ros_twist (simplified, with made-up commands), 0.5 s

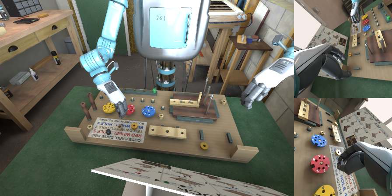R 538 -169 868, 5 4 -100, 69 73 6, 8, tips 15 35 124, 24 56 125, 6 60 125. L 546 278 986, 0 0 -100, -57 82 0, 42, tips 15 -18 125, 24 -75 126, 6 -75 125. Base. Camera 925 5 1306, -74 -12 -66, -14 99 -3

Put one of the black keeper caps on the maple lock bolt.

right_twist: {linear: {x: -0.088, y: 0.220, z: 0.038}, angular: {x: 0.00, y: 0.01, z: -0.23}}
right_gripper: {position: 0.000}
right_thumb: {thumb_x: -0.001, thumb_y: -0.008, thumb_z: 0.004}
right_index: {index_x: 0.001, index_y: 0.004, index_z: 0.000}
right_middle: {middle_x: 0.001, middle_y: 0.008, middle_z: 0.003}
left_twist: {linear: {x: 0.000, y: 0.000, z: 0.000}, angular: {x: 0.00, y: 0.00, z: 0.00}}
left_gripper: {position: 0.042}
left_thumb: {thumb_x: 0.000, thumb_y: 0.000, thumb_z: 0.000}
left_index: {index_x: 0.000, index_y: 0.000, index_z: 0.000}
left_middle: {middle_x: 0.000, middle_y: 0.000, middle_z: 0.000}
cmd_vel: {linear: {x: 0.000, y: 0.000}, angular: {z: 0.000}}
